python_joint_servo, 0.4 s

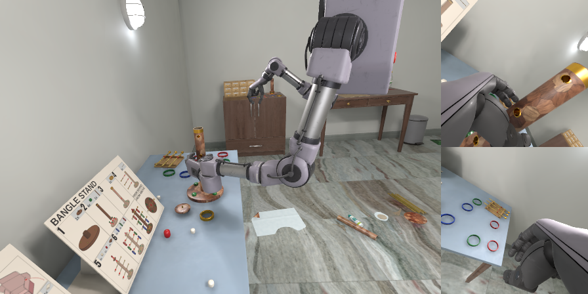R joints 17 33 117 40 -92 3, 516 -369 1103, 0 0 -100, 97 26 0, 23, tips 15 28 124, 22 65 126, 5 66 125, -11 40 66, -27 37 60. L joints 7 7 80 100 -37 -3, 572 121 952, 30 -95 -1, -95 -30 2, 57, tips 15 -11 124, 24 -83 126, 5 -83 125, -11 -40 66, -27 -38 59. Torso joints 564. Base. Camera -59 912 1380, 51 -78 -36, -85 -52 -7
right.servo_j([0.296, 0.585, 2.045, 0.700, -1.602, 0.052])
right.gripper.move(0.023)
right.move_thumb(0.015, 0.028, 0.124)
right.move_index(0.022, 0.065, 0.126)
right.move_middle(0.005, 0.066, 0.125)
right.move_ring(-0.011, 0.040, 0.066)
right.move_little(-0.027, 0.037, 0.060)
left.servo_j([0.118, 0.129, 1.395, 1.743, -0.641, -0.059])
left.gripper.move(0.057)
left.move_thumb(0.015, -0.011, 0.124)
left.move_index(0.024, -0.083, 0.126)
left.move_middle(0.005, -0.083, 0.125)
left.move_ring(-0.011, -0.040, 0.066)
left.move_little(-0.027, -0.038, 0.059)
torso.move(0.564)
base.move(0.000, 0.000, 0.000)

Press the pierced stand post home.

right.move_thumb(0.015, 0.027, 0.124)
right.move_index(0.022, 0.066, 0.126)
right.move_ring(-0.011, 0.040, 0.067)
right.move_little(-0.027, 0.038, 0.060)
left.servo_j([0.094, 0.208, 1.406, 1.835, -0.653, -0.076])
left.gripper.move(0.058)
left.move_thumb(0.015, -0.010, 0.124)
